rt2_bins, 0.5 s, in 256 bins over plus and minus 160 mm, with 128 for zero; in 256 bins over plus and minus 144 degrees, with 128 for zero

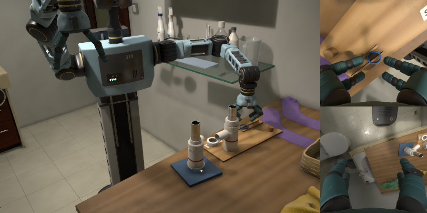R 504 -198 467, 0 0 -100, 0 100 0, 112, tips 19 -66 131, 19 66 131, -19 66 131, -19 -66 131. L 398 471 52, 0 -1 -100, -49 -87 1, 35, tips 19 25 110, 19 -26 110, -19 -25 110, -19 25 110. Base. Camera 1313 -256 680, -85 30 -43, 36 93 -6

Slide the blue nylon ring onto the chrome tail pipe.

0 128 128 128 128 128 128 0 128 128 128 128 128 128 128 128 128 128 128 128 129 127 128 128 128 128 176 128 128 128 128 128 128 128 128 128 128 128 128 128 128 128
